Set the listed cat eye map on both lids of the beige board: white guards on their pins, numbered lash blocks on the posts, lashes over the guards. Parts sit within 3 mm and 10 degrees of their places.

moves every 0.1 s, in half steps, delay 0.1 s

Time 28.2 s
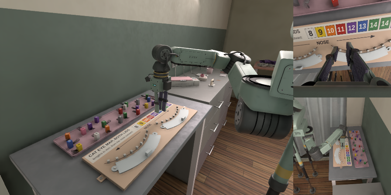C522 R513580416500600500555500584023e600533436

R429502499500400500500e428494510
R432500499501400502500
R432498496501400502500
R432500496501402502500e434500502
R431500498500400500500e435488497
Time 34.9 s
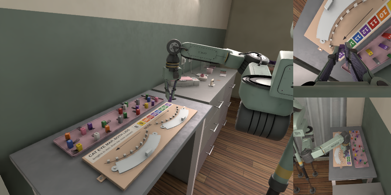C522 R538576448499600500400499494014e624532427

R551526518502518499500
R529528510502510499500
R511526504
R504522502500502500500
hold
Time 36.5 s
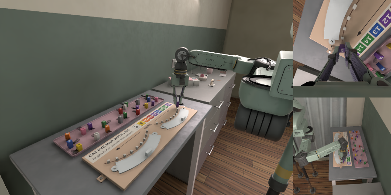C522 R545585451500600500400500504014e630537425

R500512500
R500510500
R500506500
hold
hold
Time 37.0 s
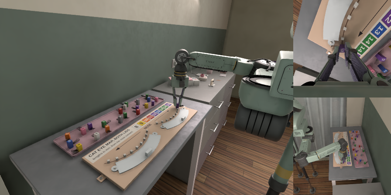C522 R545587451500600500400500504014e631538425

R500500500500500500510
R500500500500500500509
hold
hold
hold
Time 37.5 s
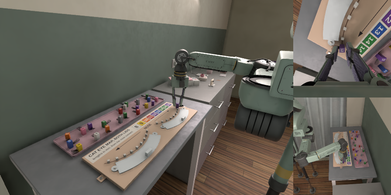C522 R545587451500600500400500504024e631538425

R500492500
R499482498
R496472498500502500500
R490470498499504498500
R471472490499512498500
R448478481500522500500
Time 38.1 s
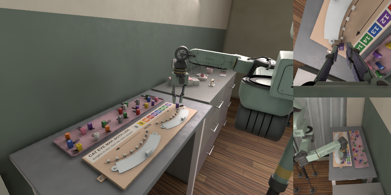C522 R543582451500600500400500506024e628535426

R416488468500536500500e435462525
R390496458500548500500e412460531
R374500454500554500500
R370500452500556500500
R371500451501558502500
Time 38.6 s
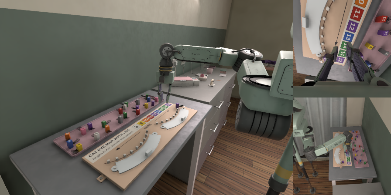C522 R518580441501600500409501542024e604526433

R371500451501558502500
R368500450500558503500
R370500452500556503500e371510507
R383502456501550502500e383520503
R407508465501542502500
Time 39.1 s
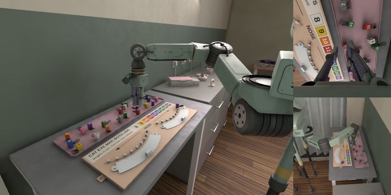C522 R486580428500600500440501580024e573524435

R437508477501530502500
R463510486500518503500
R485512497
R494510499
R500506500500500500500
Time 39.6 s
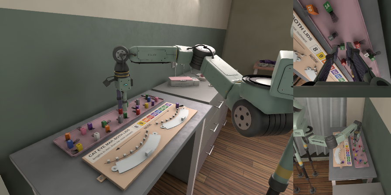C522 R474582424500600500457500590024e563525434

hold
hold
R498512501500496500500
R500524503500492500500
R501530502
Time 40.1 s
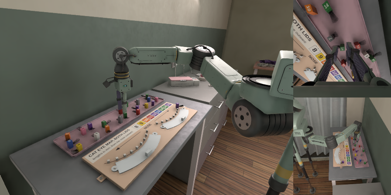C522 R474584424500600500455500589024e563526434

R501524502500496500500
R500516500
R500510500
R500506500
hold
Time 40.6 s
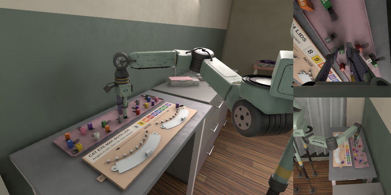C522 R474589424500600500453500588024e563528435

hold
R500500500500500500484
hold
hold
hold
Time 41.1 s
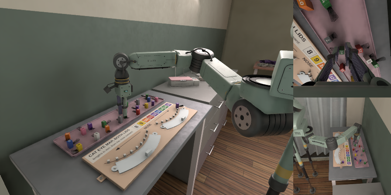C522 R474589424500600500453500588015e563528435

hold
hold
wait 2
R500496500
R500482500
R502464499
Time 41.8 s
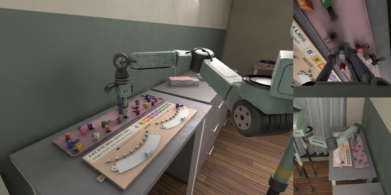C522 R474588424500600500453500588014e563528435

R506450501500498500500
R514446504500496500500
R535454510500488500500
R560466516500478500500
R592482523500466500500
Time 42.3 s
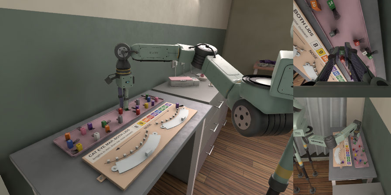C522 R481576426500600500445500584014e570523434

R614494528499458498500
R625500532499456498500
R628502532499454498500
R628502532499454498500
R629502534500452497500
